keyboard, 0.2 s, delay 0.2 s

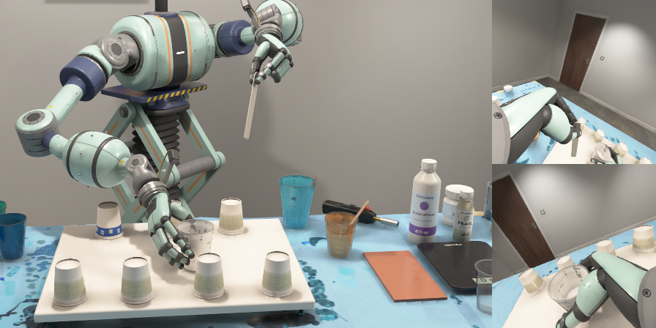R -90 566 1247, 78 59 -23, -28 0 -96, 94, tips 15 -6 124, 21 103 125, 4 103 125, -12 103 122. L 30 271 1465, -48 64 -60, -77 1 63, 0, tips 16 -38 124, 18 -50 125, 6 -45 62, -10 -43 56. Camera 1418, 0 30 95, 100 -1 0

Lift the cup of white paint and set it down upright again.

R> x16 thumb 0 4 0 index 0 -3 0 middle 0 -3 0 ring 0 -3 1
